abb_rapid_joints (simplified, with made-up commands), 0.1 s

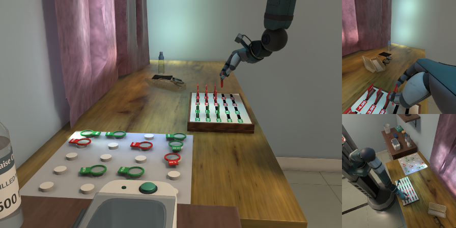R joints 24 55 120 -51 44, 583 -198 111, 56 21 -80, 52 -84 14, 8, tips 15 30 124, 16 62 126, 7 45 63. Torso joints 714. Base. Camera 85 833 354, 54 -77 -33, -82 -58 0
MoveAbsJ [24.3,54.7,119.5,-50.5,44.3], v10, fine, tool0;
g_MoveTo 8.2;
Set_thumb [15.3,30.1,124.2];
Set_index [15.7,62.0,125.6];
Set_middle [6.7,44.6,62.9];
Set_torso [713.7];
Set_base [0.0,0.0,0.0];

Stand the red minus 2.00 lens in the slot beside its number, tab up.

MoveAbsJ [25.7,58.5,116.9,-51.7,45.7], v200, fine, tool0;
g_MoveTo 0.0;
Set_thumb [17.3,41.1,121.2];
Set_index [17.3,51.0,122.5];
Set_middle [6.7,44.1,63.1];
